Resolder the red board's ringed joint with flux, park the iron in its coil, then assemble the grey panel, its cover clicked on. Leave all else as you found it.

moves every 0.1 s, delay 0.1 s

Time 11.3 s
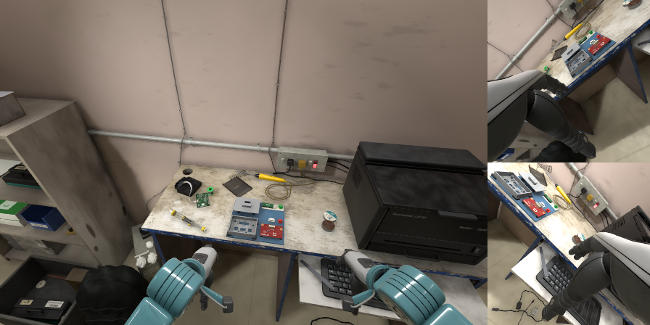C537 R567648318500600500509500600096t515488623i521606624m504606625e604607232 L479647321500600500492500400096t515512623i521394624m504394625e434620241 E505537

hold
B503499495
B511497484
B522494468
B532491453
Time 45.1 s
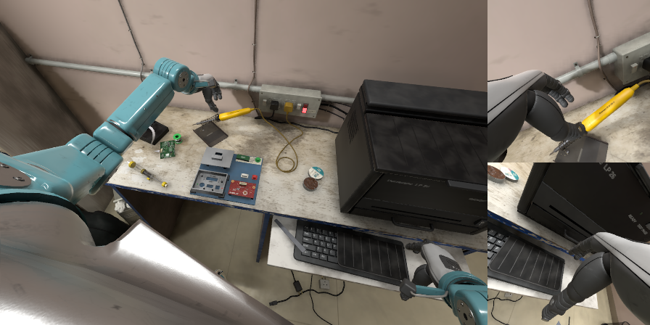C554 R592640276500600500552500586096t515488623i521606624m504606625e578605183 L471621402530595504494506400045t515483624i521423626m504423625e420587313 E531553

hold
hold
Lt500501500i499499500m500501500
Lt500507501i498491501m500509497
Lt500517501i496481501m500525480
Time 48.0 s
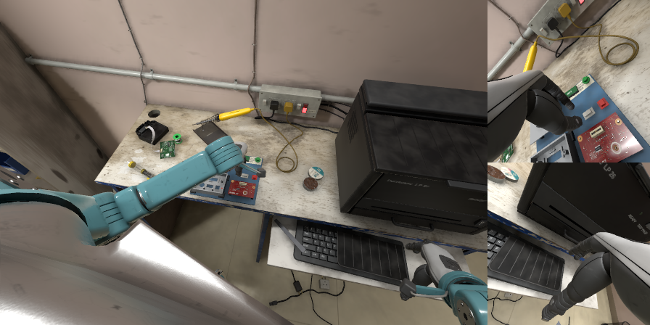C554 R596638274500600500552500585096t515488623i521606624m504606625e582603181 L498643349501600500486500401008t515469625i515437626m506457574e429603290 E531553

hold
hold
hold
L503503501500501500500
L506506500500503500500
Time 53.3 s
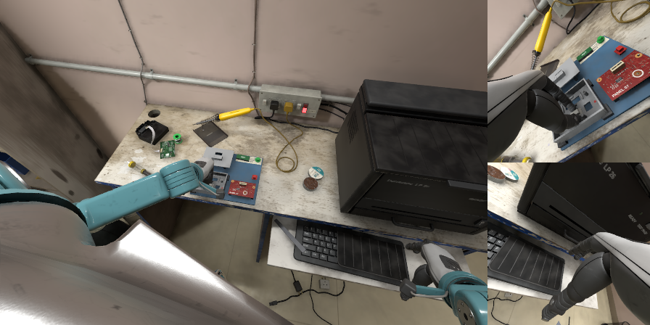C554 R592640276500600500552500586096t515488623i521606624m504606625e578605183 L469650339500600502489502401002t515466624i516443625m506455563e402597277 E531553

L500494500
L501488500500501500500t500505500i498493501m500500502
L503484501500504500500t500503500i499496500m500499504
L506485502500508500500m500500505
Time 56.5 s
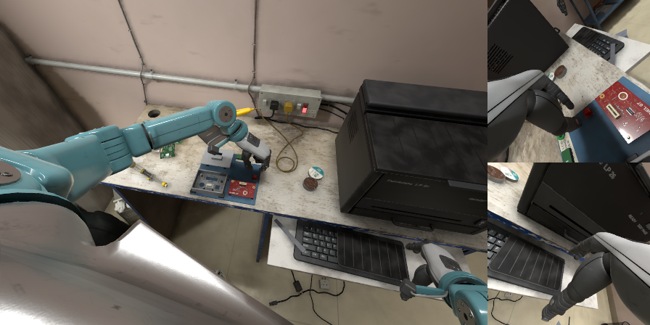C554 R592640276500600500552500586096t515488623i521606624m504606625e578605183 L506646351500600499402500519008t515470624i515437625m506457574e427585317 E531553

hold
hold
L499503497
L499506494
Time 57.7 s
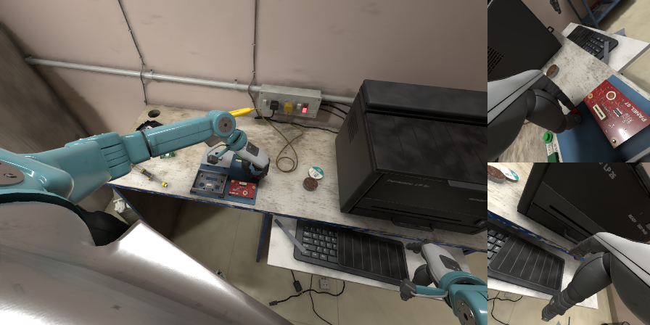C554 R592640276500600500552500586096t515488623i521606624m504606625e578605183 L505651348500600500402500520003t515466624i515439625m506457574e426587315 E531553

Lm500500497
Lt501494499i501506499m500500497
L500498500t500495499m500500497
L500494500m500500497
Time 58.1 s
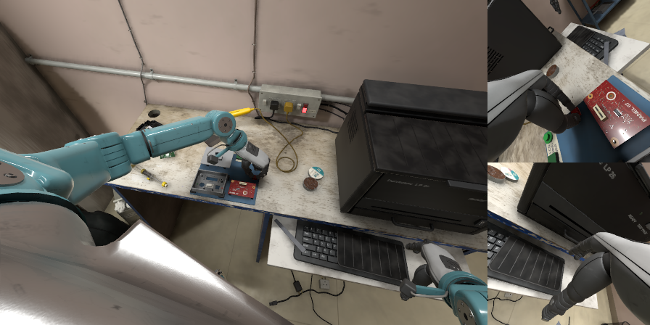C554 R596638274500600500552500585096t515488623i521606624m504606625e582603181 L510649347500600500402500521000t516464624i516442625m506456571e430585315 E531553

L500488500t500494498i500505498m500500497
L499483500t501493498i501507497m500500497
L498482500500497500500t501492498i501508497m500500497
L496485499499494500500m500500497
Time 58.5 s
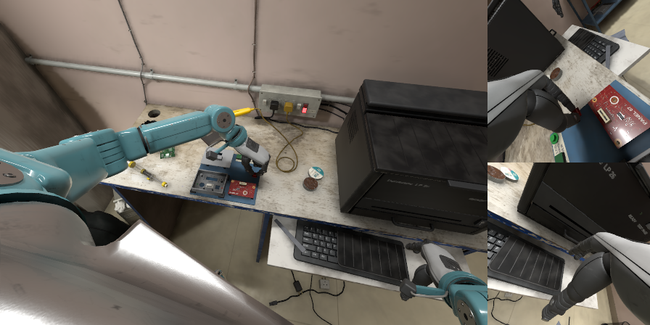C554 R592640276500600500552500586096t515488623i521606624m504606625e578605183 L505646347500600500402500519000t515463623i516443624m507456568e424586316 E531553

L493490498499489500500m500500497
L490494497500485500500m500500497
L488497497500482500500e478494494
L488498496500482500500
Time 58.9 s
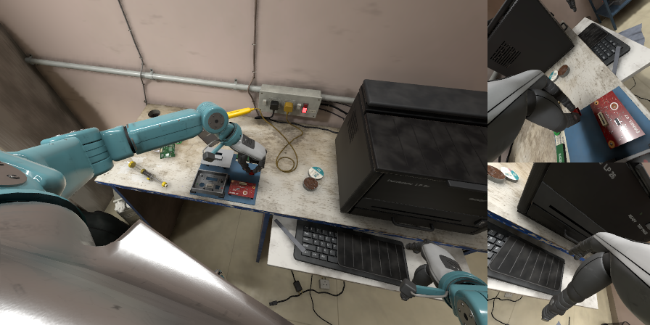C554 R592640276500600500552500586096t515488623i521606624m504606625e578605183 L501642347500600500400500502000t515463624i516443624m507456564e418584314 E531553

L488499496500482500500m500499499
L488499496500481500500
L488499496500481500500
L488499496500481499500
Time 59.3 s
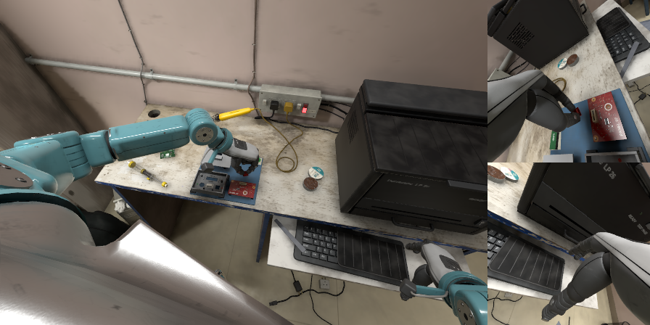C554 R592640276500600500552500586096t515488623i521606624m504606625e578605183 L496641345500600500403500475000t515463624i516443624m507455563e410582311 E531553

L488500496500482499500
L488500496500482500500
L488500497500481500500
L489500497500481500500
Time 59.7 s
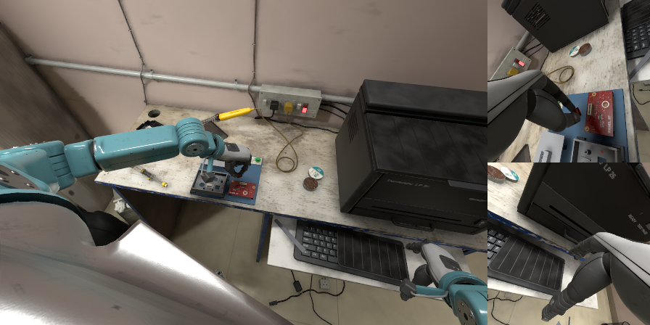C554 R592640276500600500552500586096t515488623i521606624m504606625e578605183 L491641343501600501415501447000t515463624i516443624m507455563e403583304 E531553

L489500496500482500500
L488500496500482500500
L488500496500481500500
L488500496500481500500
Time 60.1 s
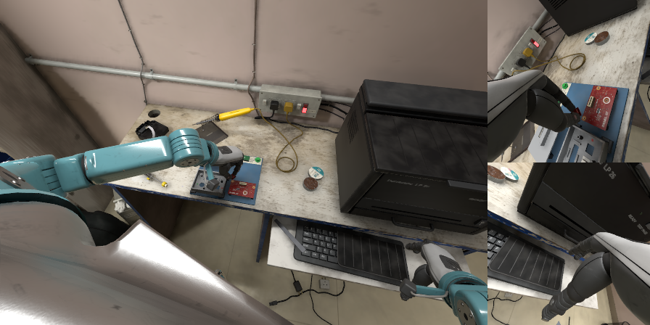C554 R592640276500600500552500586096t515488623i521606624m504606625e578605183 L486641342501600501432501426000t515463624i516443624m507455563e400586298 E531553

L488501497500481500500
L488502497500481500500
L488502496500481500500
L488502496500482501500
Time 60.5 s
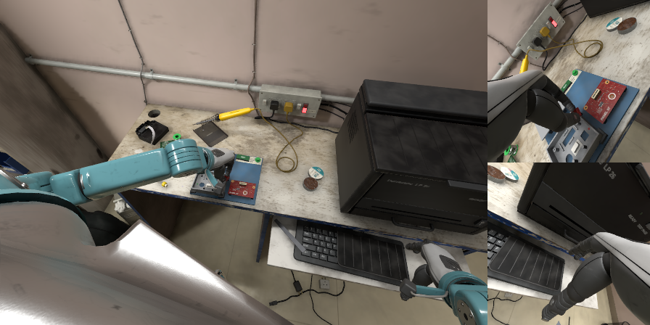C554 R592640276500600500552500586096t515488623i521606624m504606625e578605183 L481641340501600501452501412000t515463624i516443624m507455563e400590293 E531553

L488502496501482501500
L489502496501482500500
L490504497500485500500
L493507498500489500500
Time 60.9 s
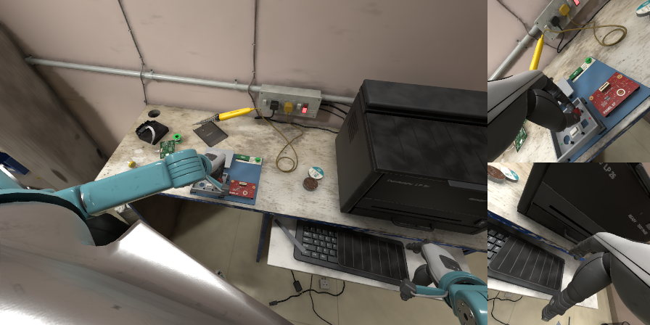C554 R592640275500600500552500586096t515488623i521606624m504606625e578605183 L476642339501600502477502403000t515463624i516443624m507455563e402594286 E531553

L496512499500493501500
L498513499e503503497
L499511500500499500500e501500499
L500508500
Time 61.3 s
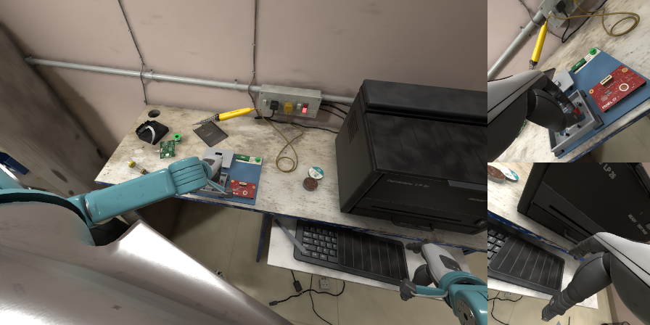C554 R592640276500600500552500586096t515488623i521606624m504606625e578605183 L475647338500600502485502401000t515463624i516443624m507455563e403597283 E531553

hold
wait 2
L500500500
L499501499
L499503498
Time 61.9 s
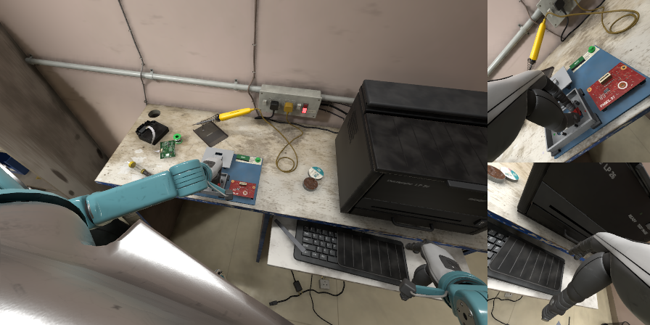C554 R596638274500600500552500585096t515488623i521606624m504606625e582603181 L479647338500600502484502401000t515463624i516443624m507455563e408595283 E531553

L500504499
L500504500
L500503500
hold
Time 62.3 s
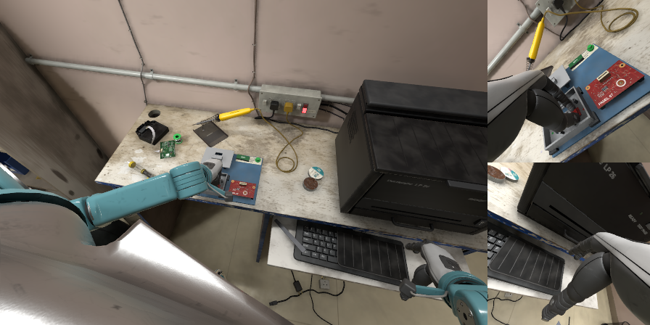C554 R596638274500600500552500585096t515488623i521606624m504606625e582603181 L479648337500600502484502401000t515463624i516443624m507455563e408595282 E531553

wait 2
Lt501496499i501504499
Lt500499500i500501500
L500498500t500501500i500499500
L500494500
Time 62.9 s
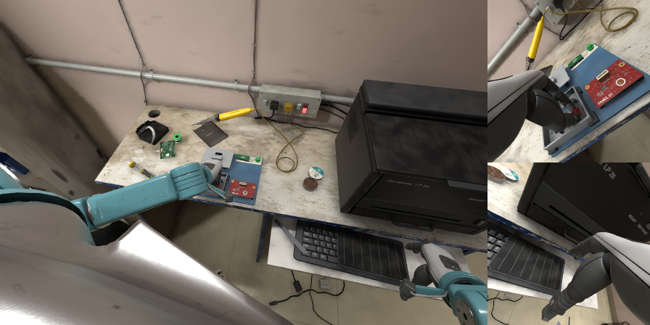C554 R596638274500600500552500585096t515488623i521606624m504606625e582603181 L479648337500600502484502401000t515463624i516442625m507455563e408596282 E531553

L501489502500501500500
L504484505500503500500t500501500
L510484510500507500500t500504500i499496500
L516487516500511500500
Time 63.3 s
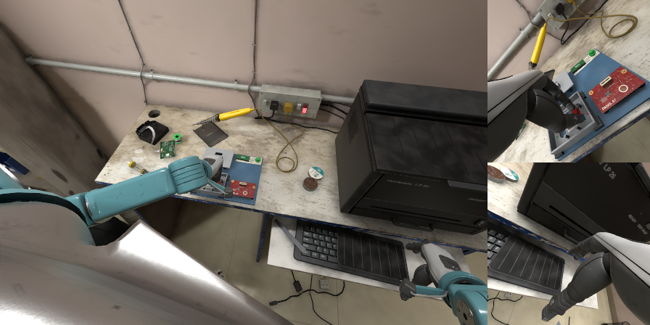C554 R596638274500600500552500585096t515488623i521606624m504606625e582603181 L480643339500600502481502402002t515465624i516442625m507455563e407595284 E531553

L521492521500514500500t500504500m500500502
L524495524500516500500m500500504
L525497525499518500500t500502500i500499500m500501504
L525498525499518500500i500499500m500501507
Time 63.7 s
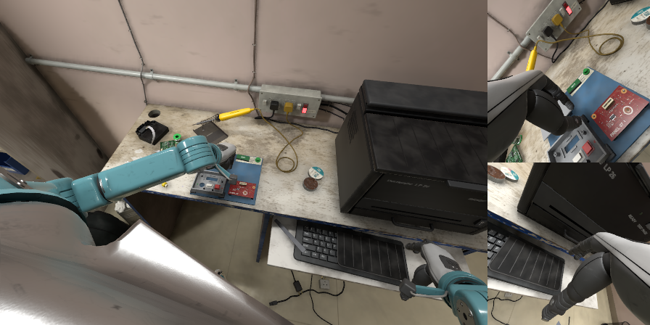C554 R596638274500600500552500585096t515488623i521606624m504606625e582603181 L489640347500600501461501408008t515469624i515437625m507455566e412593293 E531553

L526499525500518500500i500499501
L526501525500517500500m499499504
L525502526500517500500m499500502
L525503525500517500500m500500502
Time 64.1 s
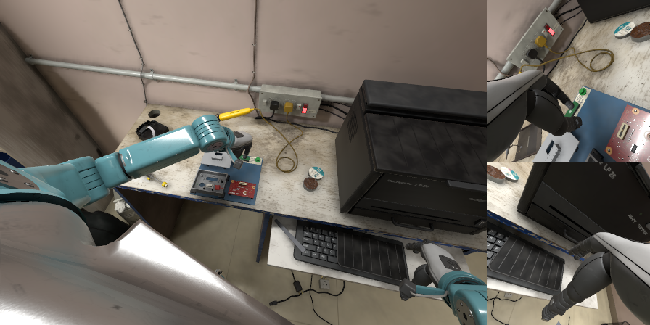C554 R596638274500600500552500585096t515488623i521606624m504606625e582603181 L501640359500600500436500423009t515470624i515436626m506456572e422590306 E531553

L523504523500516500500m500500502
L520507519500514499500m500500502
L514508513500510499500
L507507507
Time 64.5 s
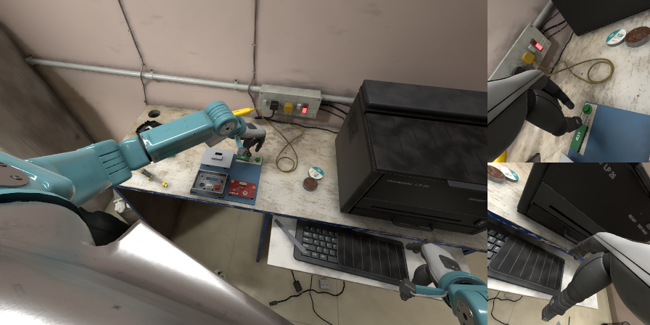C554 R592640276500600500552500586096t515488623i521606624m504606625e578605183 L504644368500600500424500435009t515470624i515436626m506456574e425590312 E531553

L502505502500502500500
hold
hold
L500500500
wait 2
L502503498
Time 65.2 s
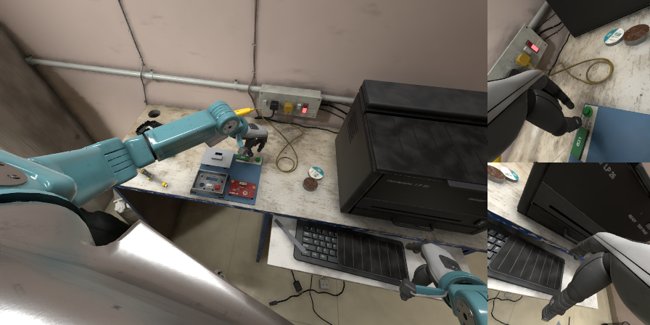C554 R596638274500600500552500585096t515488623i521606624m504606625e582603181 L510644368500600500421500438009t515470624i515436626m506456574e432588313 E531553

L504506495
L506509493
L506511493t500499501i500504500
L504511495500499500500t500496501i500506500
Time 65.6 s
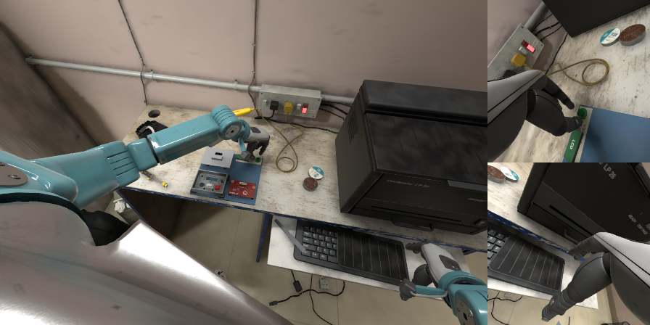C554 R596638274500600500552500585096t515488623i521606624m504606625e582603181 L512647366500600500421500438009t515470624i515436626m506456574e433589312 E531553

L501508498i500506500
L500504500t500494500i501507500
Lt501496499i501504499
Lt501492497i501507497m500500498
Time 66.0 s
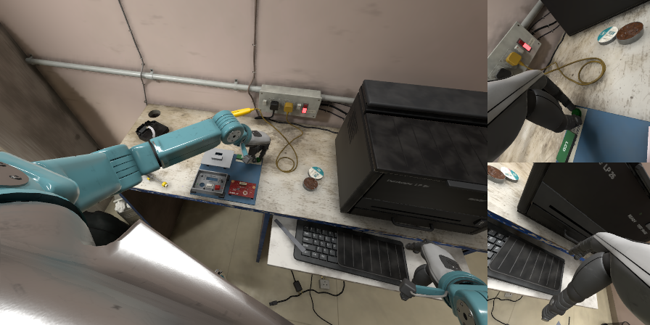C554 R596638274500600500552500585096t515488623i521606624m504606625e582603181 L513649365500600500422500438004t515468625i516441627m506456574e434591311 E531553

Lm500500497
Lm500500497
L500502499t501492498i501507498m500500497
L500500499t501491498i501508498m500500497
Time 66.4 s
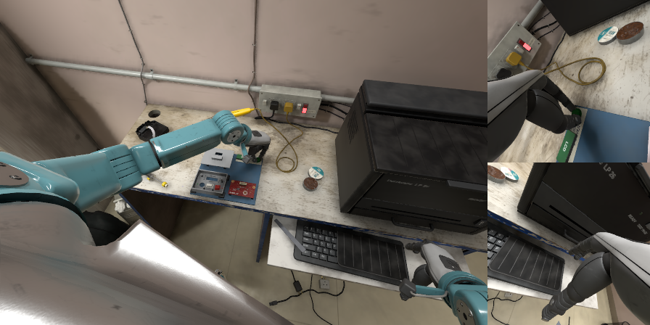C554 R596638274500600500552500585096t515488623i521606624m504606625e582603181 L513649365500600500422500438002t515466624i516443625m506456571e434591311 E531553

L500496499
L500490500t501489497i502510497m500500497
L499484500
L496481498m500500497
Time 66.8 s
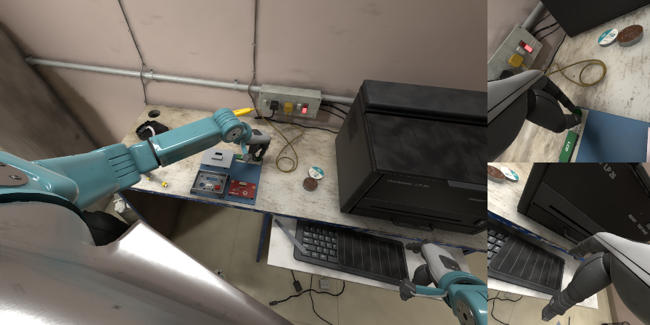C554 R592640276500600500552500586096t515488623i521606624m504606625e578605183 L508648366500600500422500437001t515466624i516444625m506456568e429592311 E531553

L490483495
L480487490t501489497m500500497
L471491485
L465494481
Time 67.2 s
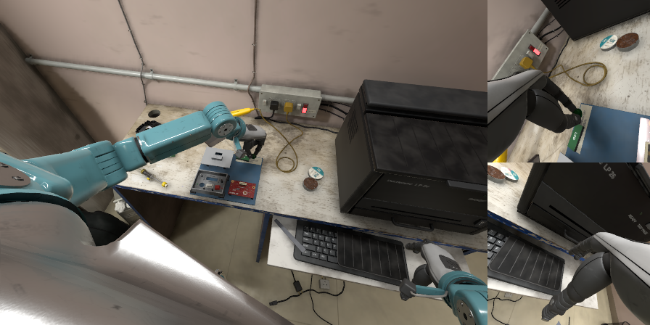C554 R592640276500600500552500586096t515488623i521606624m504606625e578605183 L502642363500600500422500437001t515466624i517444625m506456565e423590311 E531553

L463496480m500499498e459485490
L462499480
L462500480
L462501479
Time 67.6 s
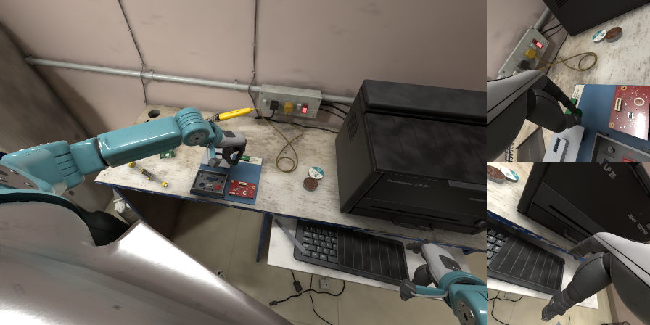C554 R592640276500600500552500586096t515488623i521606624m504606625e578605183 L487640354500600500422500437001t515466624i517444626m506455563e406584306 E531553

L462502480
L463503480
L464505481
L470507483
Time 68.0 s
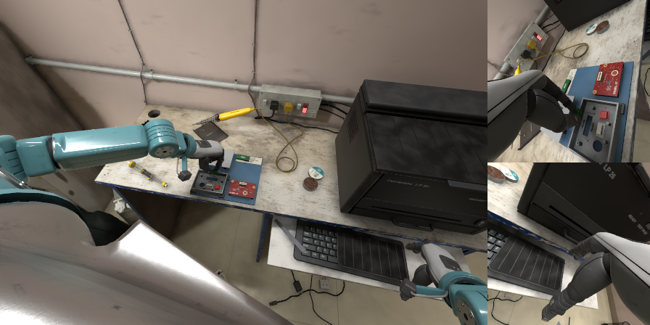C554 R592640276500600500552500586096t515488623i521606624m504606625e578605183 L471641346500600500422500437001t515466624i517444626m506455563e391573300 E531553

L477510487
L487513493
L494514497
L498511499
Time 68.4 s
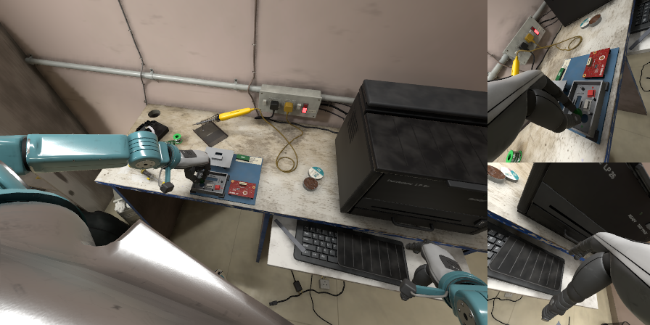C554 R596638274500600500552500585096t515488623i521606624m504606625e582603181 L467644341500600500422500438001t515466624i517444626m506455563e389564298 E531553

L500507500
L500504500
hold
hold
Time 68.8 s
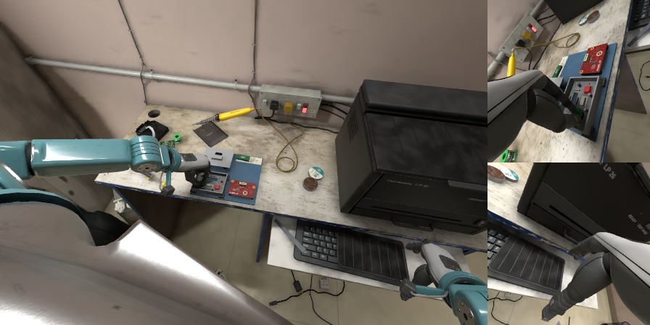C554 R592640276500600500552500586096t515488623i521606624m504606625e578605183 L462648341500600500422500437001t515466624i517444626m506455563e386568297 E531553

hold
L500501500
L501503500t502489497
L501504500
L500504500
L500503500
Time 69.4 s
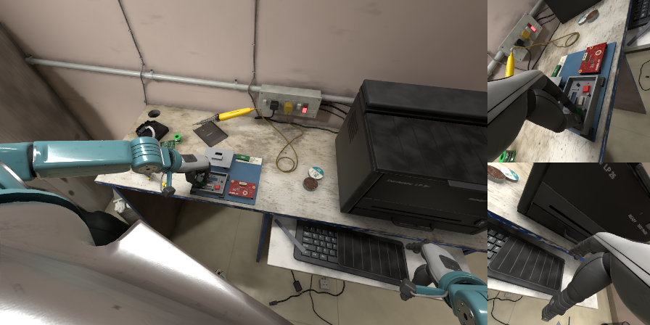C554 R592640276500600500552500586096t515488623i521606624m504606625e578605183 L463649341500600500422500437001t515466624i517444626m506455563e386569296 E531553

hold
hold
hold
Lt501495498i500505498
Lt500499500i500500501
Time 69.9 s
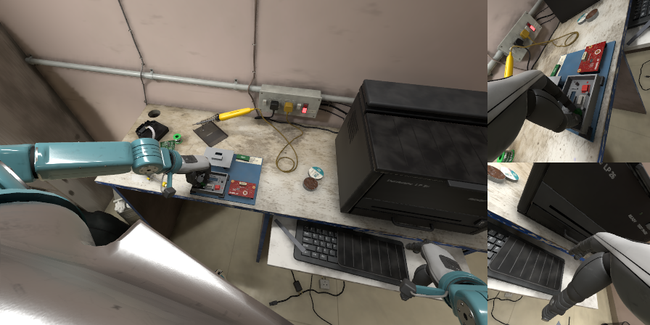C554 R596638274500600500552500585096t515488623i521606624m504606625e582603181 L467648340500600500422500438002t516466625i517444626m506455563e390568296 E531553

Lt500501500i500499500
Lt500501500i500498500
Lt500502499i500497499
Lt500502500i500497500
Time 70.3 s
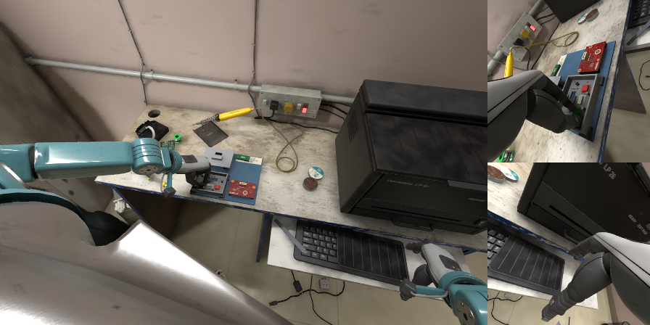C554 R596638274500600500552500585096t515488623i521606624m504606625e582603181 L467648340500600500422500438004t515468625i516442626m506455563e390568296 E531553

Lt500503500i500496500
Lt500501500
L500498500
L500494500
